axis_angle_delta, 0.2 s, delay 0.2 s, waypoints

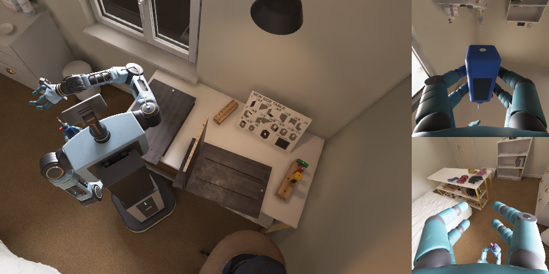R 399 170 1323, 38 83 -41, 86 -48 -18, 40, tips 19 -28 131, 19 28 131, -19 28 131, -19 -28 131. L 409 156 952, 93 25 26, -26 97 -2, 34, tips 18 27 131, 19 -24 129, -19 -24 130, -19 26 132. Base. Camera -529 -31 2448, 29 -29 -91, -56 -82 8

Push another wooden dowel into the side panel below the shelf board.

right position: 1.9 -6.4 -2.9; rotation: 0.55 0.81 -0.21 15.1; gripper: 4.1; thumb: 0.0 0.0 0.0; index: 0.0 0.1 0.0; middle: 0.0 0.0 0.0; ring: 0.0 0.0 0.0
left position: 0.0 0.0 0.0; rotation: 0.36 -0.47 0.81 0.3; gripper: 1.9; thumb: 0.0 -4.1 -2.2; index: 0.1 5.2 -4.4; middle: 0.1 5.2 -4.4; ring: 0.1 -5.5 -4.2
base: 0.0 -0.1 0.0
